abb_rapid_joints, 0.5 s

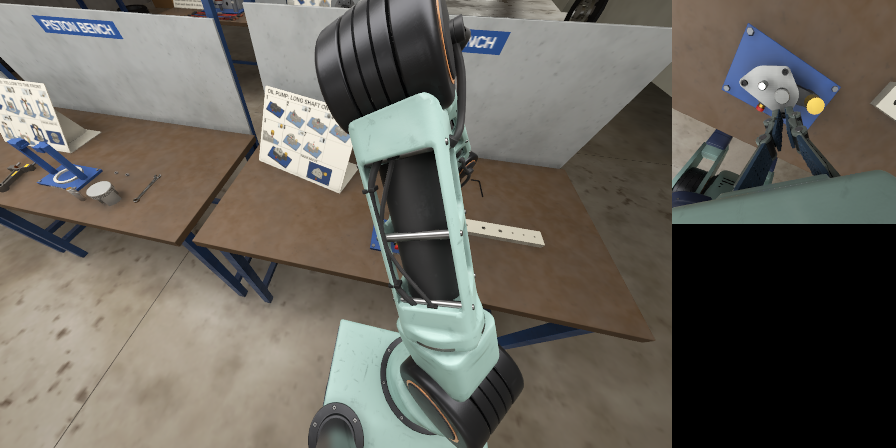R joints -49 37 -60 125 48 45 91, 414 -4 85, 0 0 -100, 72 -69 0, 8. Torso joints 396. Base. Camera -9 151 672, 56 13 -82, 22 -98 0
MoveAbsJ [-49.3,37.2,-60.0,125.4,48.1,44.8,90.7], vmax, fine, tool0;
g_MoveTo 7.6;
Set_torso [396.0];
Set_base [0.0,0.0,0.0];

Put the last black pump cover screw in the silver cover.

MoveAbsJ [-54.1,43.8,-67.7,125.3,55.5,50.6,125.2], vmax, fine, tool0;
g_MoveTo 0.0;
